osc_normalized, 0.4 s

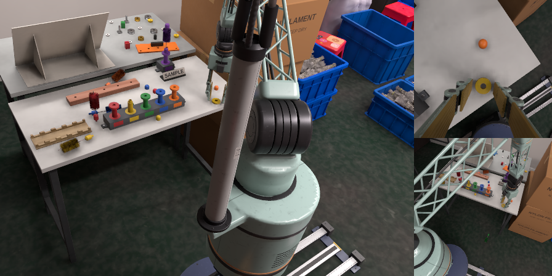R 690 -362 793, 0 0 -100, -71 -71 0, 55. Base. Camera -435 635 1858, 56 -49 -67, -57 -81 11

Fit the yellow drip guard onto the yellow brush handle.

[0.002, -0.001, -0.031, -0.006, 0.001, 0.000, 0.37, 0.000, 0.000, 0.000]
